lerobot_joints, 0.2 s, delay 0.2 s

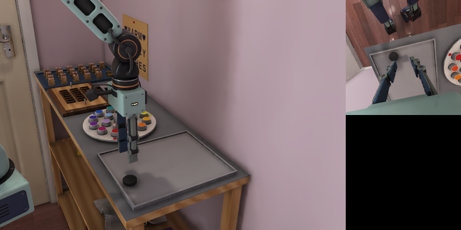R joints -7 11 -27 130 8 41 -12, 361 -104 88, 0 1 -100, 23 97 1, 47. Torso joints 336. Camera -102 -724 568, 64 63 -44, 71 -70 3
{"j1.pos": -6.9, "j2.pos": 10.5, "j3.pos": -26.5, "j4.pos": 129.7, "j5.pos": 7.6, "j6.pos": 41.4, "j7.pos": -11.9, "grip.pos": 34, "t1.pos": 335.9}

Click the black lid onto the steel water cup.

{"j1.pos": -1.1, "j2.pos": 13.9, "j3.pos": -27.2, "j4.pos": 132.6, "j5.pos": 10.7, "j6.pos": 35.8, "j7.pos": -21.0, "grip.pos": 34, "t1.pos": 335.9}
